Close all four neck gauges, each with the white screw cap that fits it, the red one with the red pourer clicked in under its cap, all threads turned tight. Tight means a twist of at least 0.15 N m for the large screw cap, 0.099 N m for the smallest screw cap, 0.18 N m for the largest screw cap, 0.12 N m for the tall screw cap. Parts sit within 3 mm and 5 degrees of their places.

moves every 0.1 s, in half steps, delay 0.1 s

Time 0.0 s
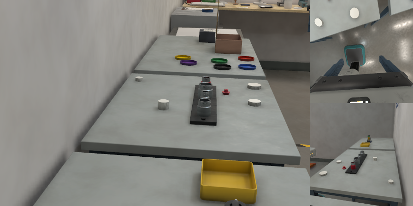C517 R664566733501600500532500595110e723469672

hold
B502500501
B509500504
B517500508
B526500514
B534501520
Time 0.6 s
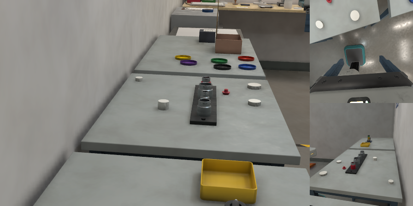C517 R660566734501600500531500595110e719469673

B541501525
B546501529
B550502531
B552502534
R499500498 B553502534
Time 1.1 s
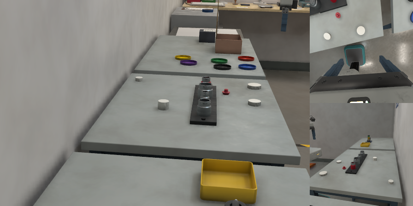C517 R633566735501600500525500597110e698469678

B552503533
B549503532
R500500500 B545504529
B539504524
B532504517
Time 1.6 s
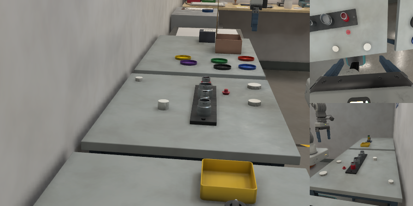C517 R602566732501600500516500599110e672469682

B524505509
B516505501
hold
hold
hold
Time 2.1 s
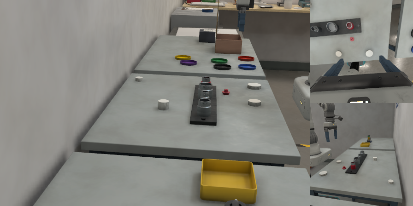C517 R591566731501600500512500599110e661469683

hold
hold
hold
hold
hold
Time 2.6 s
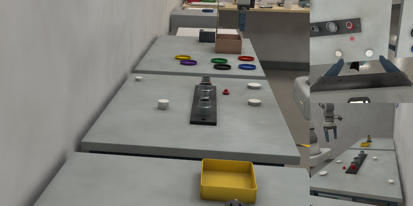C517 R591566731501600500512500599110e661469683

hold
R504510502500494500468 B500500500
R508524504500488500500
R514548509500478500500
R522570513500470500500
R532590519500466500500
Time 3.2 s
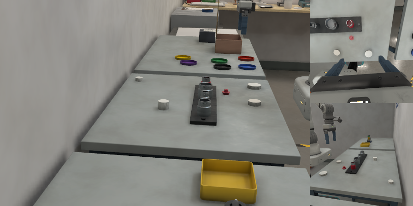C517 R593571732501600500504500600101e660469684

R540602523501466502500
R548606527501468502500
R553606531502470499500
R552606529502470499500
R544604525502470499500
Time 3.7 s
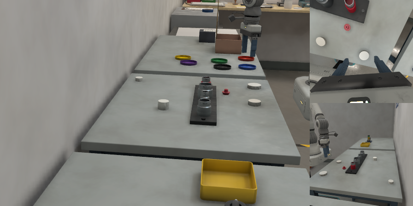C517 R604597738500600500475501597078e651471694

R537596520501468502500
R529582516501468502500
R520558510502474499500
R510534507502484499500
R504516502500492500500
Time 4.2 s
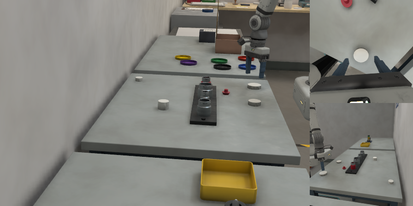C517 R613620743500600500450500586078e640478710

hold
hold
R500498500
hold
hold
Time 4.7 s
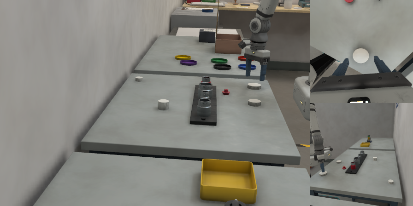C517 R613622743500600500447500585078e639479712

R500514500500500500492
R502530499
R500542497
R500542497
R502532499
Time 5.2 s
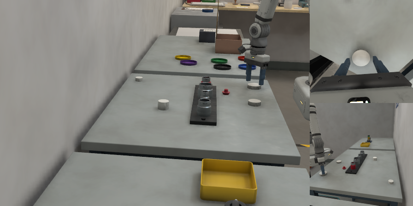C517 R613628743500600500447500585070e636482716

R500520500
R500510500
hold
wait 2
R500500500500500500484
hold
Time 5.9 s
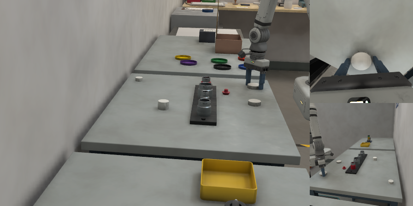C517 R613632743500600500447500585070e633485720

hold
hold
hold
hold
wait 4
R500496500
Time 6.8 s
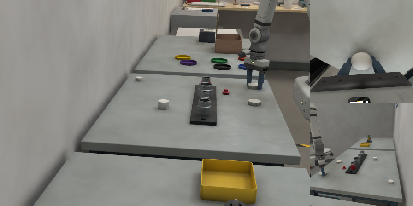C517 R613632743500600500447500585058e633485720

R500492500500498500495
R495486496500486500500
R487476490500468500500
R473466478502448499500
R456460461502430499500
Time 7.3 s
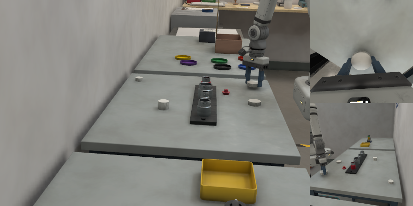C517 R611628741500600500434500575058e634483717

R435458443500416500500
R416458428498406501500
R403458417498400501500
R396458411500398500500
R393458407500400500500
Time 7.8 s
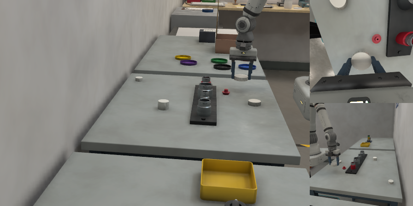C517 R592617724501600500400500505058e632478701

R392458406498402501500
R393456407498404501500
R397456412498408501500
R409460421500414500500
R424464435500422500500
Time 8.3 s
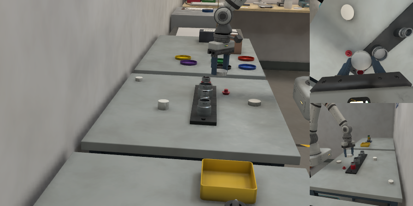C517 R565606701500600501431501427058e627478688

R443472450498438501500
R463482468497458500500
R481490484498476501500
R491496494500490500500
hold
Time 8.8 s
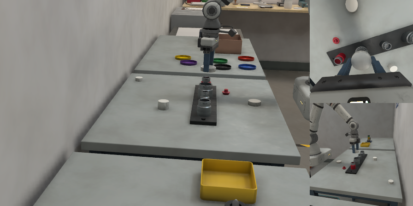C517 R555601692500600500467500405058e623480683

hold
hold
hold
R498520501
R495542504
R495558504
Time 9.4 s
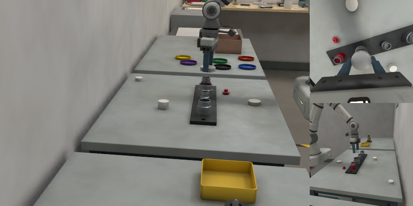C517 R554602692500600500467500405058e622480683

R496558501
R500546500
R500530500
R500520500
R500518500
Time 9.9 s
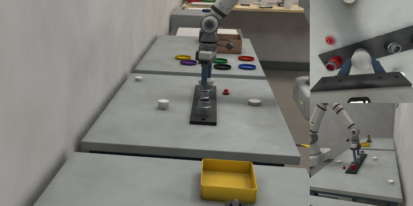C517 R553615692500600500467500405058e613485684

R500512500
hold
hold
R502504499500546500500
R502504499500592500500
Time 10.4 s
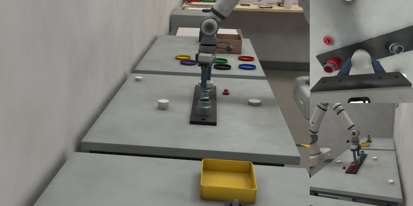C517 R553617692500600500467500405058e612486685

R502504499500616500500
R502504499500618500500
R502504499498618501500
R502504499498618501500
R502504499498618501500
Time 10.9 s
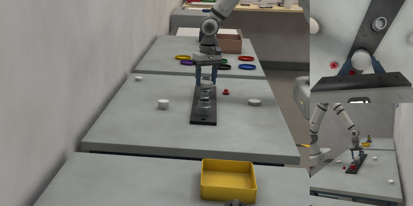C517 R553617692500600501405500470058e612486685

R502504499498618501500
R500504500498618501500
R500504500498618501500
R500504500498618501500
R500504500498618504500
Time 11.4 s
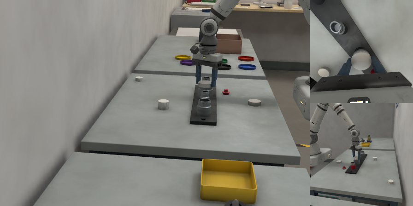C517 R553617692501600501426500568058e611486685

R500504500500618503500
R500504500500618503500
R500504500500618503500
R500504500500618503500
R500504500500618503500
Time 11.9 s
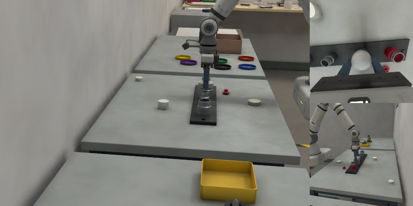C517 R553617692501600500521499598058e611486685

R500504500500618503500
R500504500500618503500
R500504500500618503500
R500504500500618503500
R500504500500618503500
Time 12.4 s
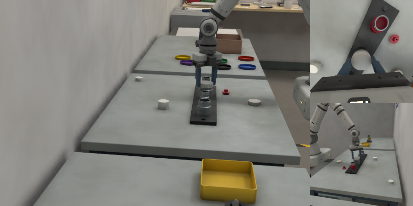C517 R553617692501600500595499531058e611487685

R500504500500618503500
R500504500500620503500
R501504502500620503500
R500504500501618502500
R500504500501618502500
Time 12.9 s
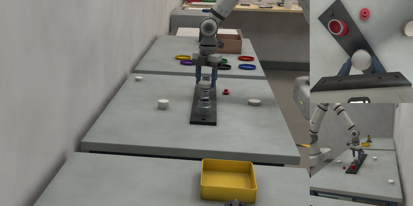C517 R553617692501600500574499432058e611487685

R500504500501610502500
R500504500501572502500
hold
R500504500501506502500
hold
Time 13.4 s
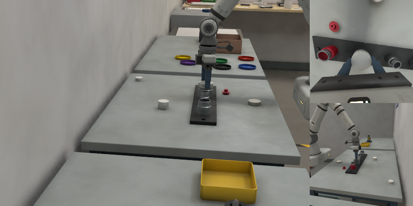C517 R553618692501600500510499401058e611487685

R500500500500500500500
hold
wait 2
R500500500500500500510
R500500500500500500508
hold
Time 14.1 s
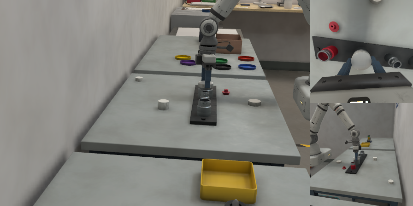C517 R553618692501600499510499400058e611487685

hold
R500500500500496500500
R500500500501464502500
R500502500501420502500
R502502499503392500500
